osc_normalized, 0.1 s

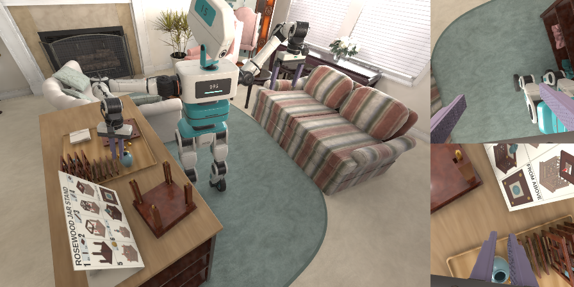R 301 -529 1019, 7 -17 -98, -29 -95 14, 19. L 298 324 1267, 0 0 -100, 0 -100 0, 128. Base. Camera 1061 -381 1716, -68 31 -67, 36 93 6

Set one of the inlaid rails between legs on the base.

[-0.125, -0.050, -0.059, 0.025, 0.022, 0.087, 0.70, 0.000, 0.000, 0.000, 0.000, 0.000, 0.000, -1.00, 0.000, 0.000, 0.000]
